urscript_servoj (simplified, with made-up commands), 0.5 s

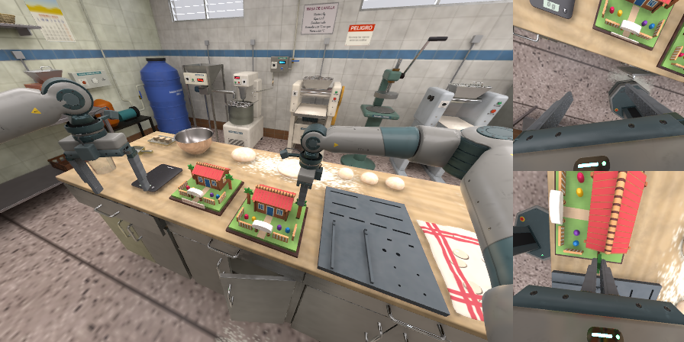R joints 100 42 -101 106 -84 84 0, 593 -219 124, 0 0 -100, 89 -46 0, 8. L joints 105 57 -89 102 -79 102 -133, 575 366 252, 0 0 -100, 0 -100 0, 128. Torso joints 751. Base. Camera 144 -7 593, 81 -7 -58, -9 -100 0
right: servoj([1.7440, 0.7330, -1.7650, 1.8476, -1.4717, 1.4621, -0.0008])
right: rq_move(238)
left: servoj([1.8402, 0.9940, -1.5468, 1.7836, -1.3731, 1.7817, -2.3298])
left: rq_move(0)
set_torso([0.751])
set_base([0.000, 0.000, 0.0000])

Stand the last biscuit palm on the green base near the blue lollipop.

right: servoj([1.7239, 0.7320, -1.7718, 1.8463, -1.4911, 1.4463, 0.0005])
right: rq_move(242)
set_base([0.000, 0.000, 0.0003])
